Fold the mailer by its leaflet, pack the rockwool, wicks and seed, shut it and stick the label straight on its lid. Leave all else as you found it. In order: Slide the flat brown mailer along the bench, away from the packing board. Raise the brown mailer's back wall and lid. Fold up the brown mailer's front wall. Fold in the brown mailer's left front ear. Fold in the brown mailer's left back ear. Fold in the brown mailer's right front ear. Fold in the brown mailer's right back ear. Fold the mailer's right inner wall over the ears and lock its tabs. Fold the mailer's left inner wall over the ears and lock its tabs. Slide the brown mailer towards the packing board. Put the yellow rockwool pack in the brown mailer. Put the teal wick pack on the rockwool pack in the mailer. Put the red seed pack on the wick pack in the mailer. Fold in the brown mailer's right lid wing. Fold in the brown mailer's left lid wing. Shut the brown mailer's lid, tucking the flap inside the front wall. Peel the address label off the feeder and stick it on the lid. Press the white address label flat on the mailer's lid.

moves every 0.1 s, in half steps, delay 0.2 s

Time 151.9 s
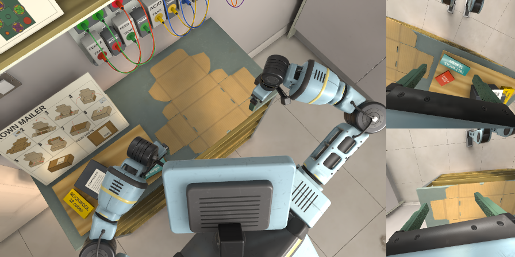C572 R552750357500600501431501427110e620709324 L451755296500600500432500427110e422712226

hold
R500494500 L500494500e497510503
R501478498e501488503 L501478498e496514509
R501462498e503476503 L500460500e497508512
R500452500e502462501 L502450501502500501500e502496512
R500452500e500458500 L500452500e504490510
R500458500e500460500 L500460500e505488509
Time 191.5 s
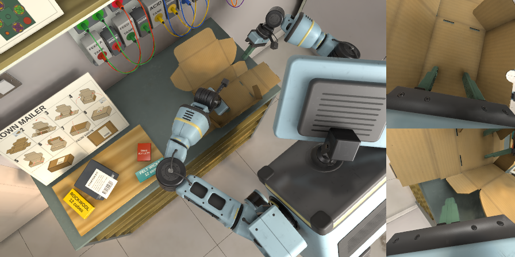C572 R540783421449577462438437453000e631751399 L517789368535590526560500420059e469729283

R530464430503500499500
R522478423508500490500
R503492417515500478500
R471510422521498470500
R447524434525498465500
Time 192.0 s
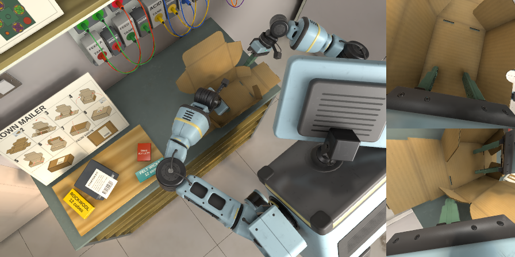C572 R543777402452581466436441451000e640749400 L517789368534590526560500420059e469729283

R441534453522500468500e400474492
R452532470516500476500
R489512478510500487500
R529488477
R563478499
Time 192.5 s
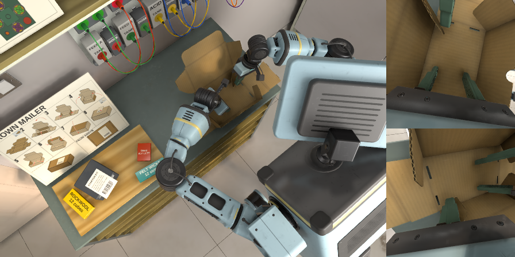C572 R532783388476595482424470443000e621744399 L517789368535590526560500420059e469729283

R582480526501500503500
R587488552505502504500
R583494568511502504500e593488505
R577498576513504505500e591486500
R577500578513504505500
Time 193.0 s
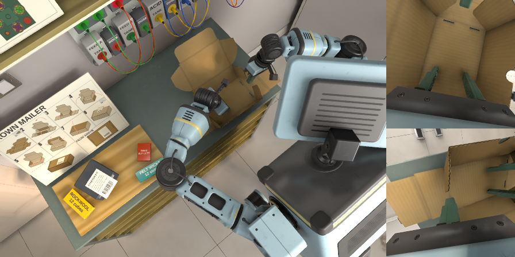C572 R548779392475596486424471442000e637743401 L517789368535590526560500420059e469729283

R575506575511506511500
R569514569509506516500
R559526556504506523500
R546532540500506528500
R525524523499504519500
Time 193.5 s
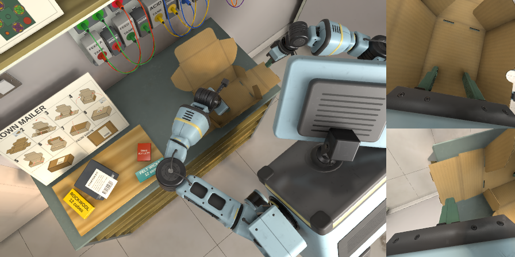C572 R570780412463593498424469443000e667743397 L517789368534590526560500420059e469729283

R507510509
R497502501499500502500
hold
hold
R498520499491506522500
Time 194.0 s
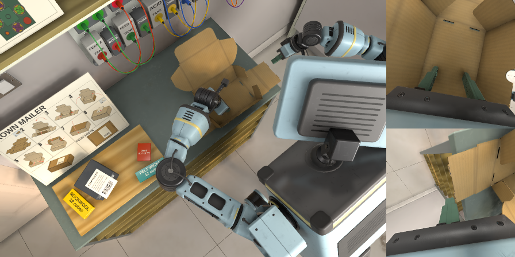C572 R575784416453588498427459445000e674744394 L517789368535590526560500420059e469729283

R497538497484510545500
R493548491476510549500e551518469
R480546486475506542500e525524480
R470528484483502526500e502518494
R467504480e490508504
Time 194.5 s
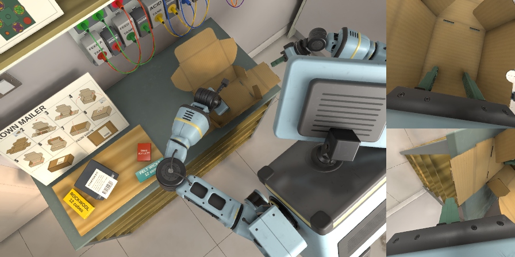C572 R574790414432573492438437454000e682747389 L517789368534590526560500420059e469729283

R474472483503502499500e488494508
R480450486509502493500
R477436487513504490500
R471434480514508491500
R465436475519510497500
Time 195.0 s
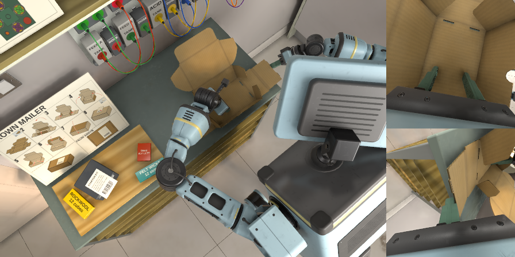C572 R567786410426567492442431457000e680747391 L517789368534590526560500420059e469729283

R460434471520512499500
R451438465522514500500
R442444457525514501516
R438460456522510498500
R439474458517508494540e413498528
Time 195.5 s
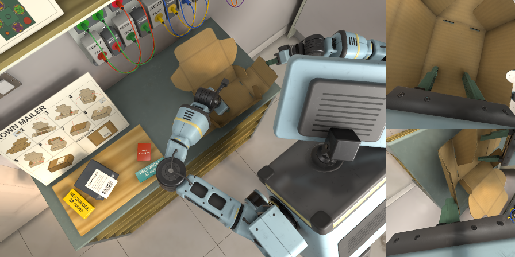C572 R558768403428569512435441453000e671744395 L517789368534590526560500420059e469729283

R446492463511504494529
R452502468507500494524
R465516475
R471524480500500500496
R474528483497500501500
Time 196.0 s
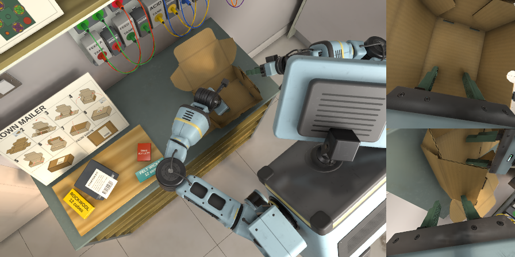C572 R544764393432569524430450449052e652745400 L517789368534590526560500420059e469729283

R477526487497500503500
R486520492497500503500
hold
hold
hold
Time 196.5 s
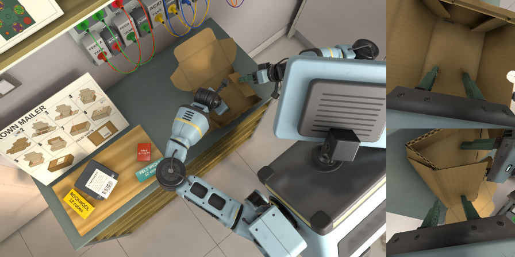C572 R539768389430568523432447450049e649749400 L517789368534590526560500420059e469729283

L500494500
L498468499500500500509
L494440500507500494500
L487432495513500484521
R499506502 L480438490521502470500
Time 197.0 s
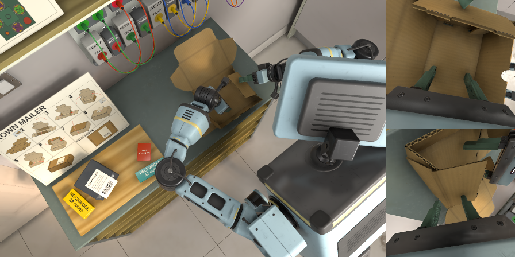C572 R539769389430568523432446450049e649749400 L517784368535590526560500420068e469728283

L476448484529502460522
L474456483533502455500
L473464483535502451507e478564420
L473480483534500453500
L470492484532500457500
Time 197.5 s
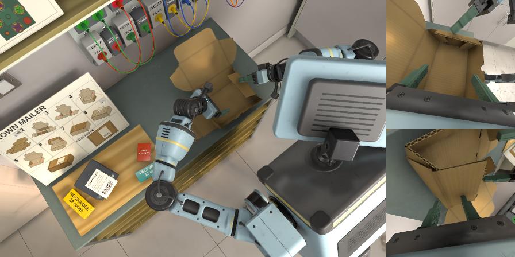C572 R539769389430568523432446450049e649749400 L511768364564562546559500419109e461738263

L473508487527500464500
L476520490520500471500
L488530493511500483500
L496532499505500493485
L504528500
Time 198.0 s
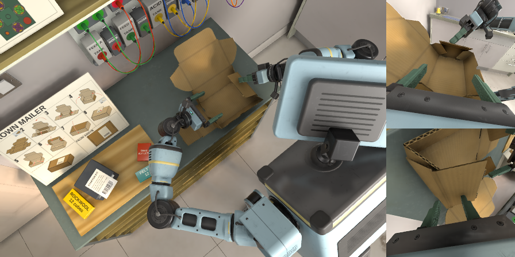C572 R539769389430568523432447450049e648749400 L505770360577529557559500420109e462755252

L508528497494500498473
L508528497
L509528499494502500482
L508530501
L508530501496502500482
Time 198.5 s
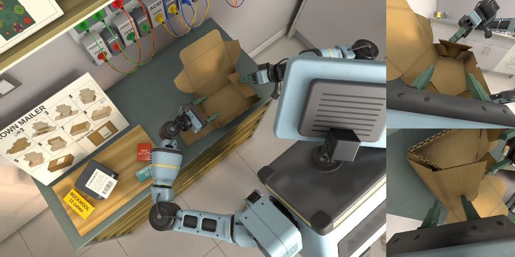C572 R539769389430568523432447450048e648749400 L506772359577528558560502420065e462757251

L508532501
R497506501501498498496 L508532501496500499483
R496516500506498490500 L508536501
R494528498513500479494 L508532501
R494532498519500473500e451486504 L506532500
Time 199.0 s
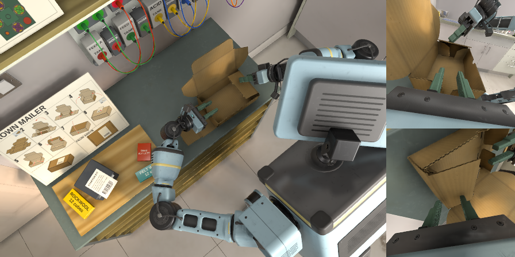C572 R539770389432569524431450449044e647749400 L507774360577528558560501420029e463758251

R493538497518500471500
R494530500510498480500
hold
hold
R496514500498500499500
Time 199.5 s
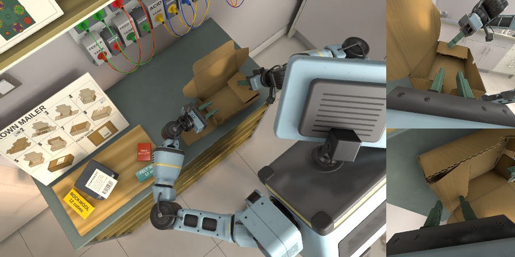C572 R539774389445576534423469444040e638746401 L507774360577527558560501420029e463758251

hold
hold
R496520500505500487494
R497526501512500477490 L503528499496502500513
R497530501514498475490 L504522501
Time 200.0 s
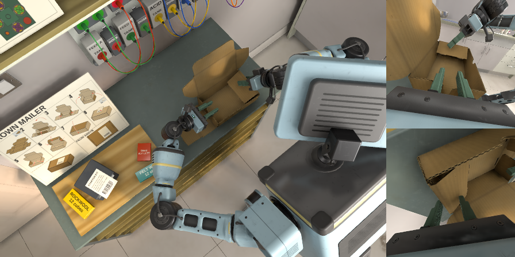C572 R539774389447577536422473443037e637746401 L507774360577528558560501420029e463758251

R497530501511498478490 L501514503
R499528502509498482490 L497498501
R501526503506498485490 L490478494495500502500
R505526504505498487490 L466476478492500510496
R507526505504500489490 L442482462489500517490
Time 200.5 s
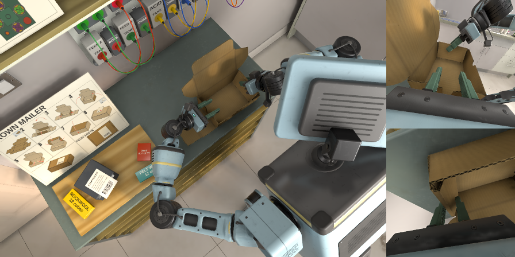C572 R540778390461580546419494441020e629744400 L507772359577529556559499419042e463756252

R507528505502500490491 L430494455487500521500e485454462
R505528504499500493492 L431500457489502522496e488460470
R503528503498500495493 L438504462496508526500e493468475
R503528503497500497493 L445508470504514532496
R503528503495498496494 L451510476514522540500
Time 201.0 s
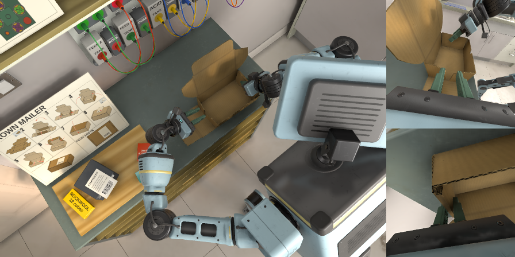C572 R541778390464579549419499441013e627743400 L490769348571548552557504418028e459746243

L454512480521528545496
L460512482525530546500
L463512485526530547496
L467512487526530547500
R503528503498500495500 L467512487525530545496
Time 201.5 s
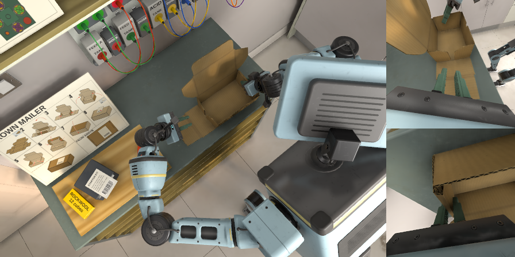C572 R541778390463579549419499441012e628743400 L479772342559565547527539412016e459743241

L465512486525530546500
L465512486525530546497
L465512486526530547500e500490472
L465512486527532545500
L465512486525532545500
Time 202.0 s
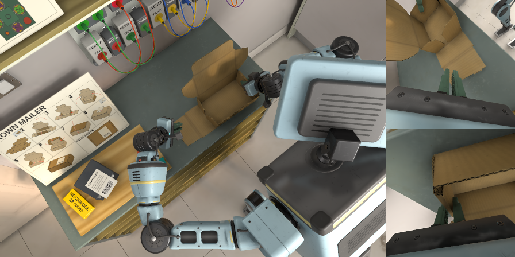C572 R541778390463579549419499441012e628743400 L470775337541576550480561423008e459741235

L465512486525530545493
L463512485525528545500
L467510487521524539500
L479508494512516524500
hold
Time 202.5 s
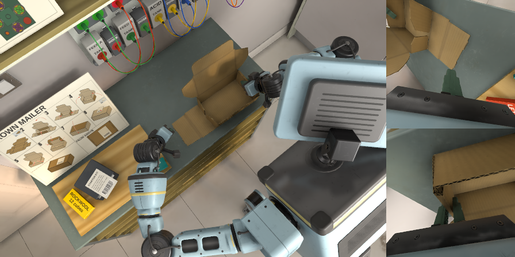C572 R541778390463579549419499441011e628743400 L461777333525577559438559449000e460741225

hold
L499502502
hold
R503524503
R503522503
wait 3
R501526503e500500500
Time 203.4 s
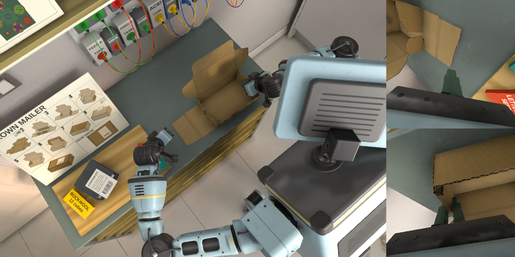C572 R541778390463579549419499441011e628743400 L460777333523577559434557451000e460741225

R501528503
R503530503
hold
hold
hold
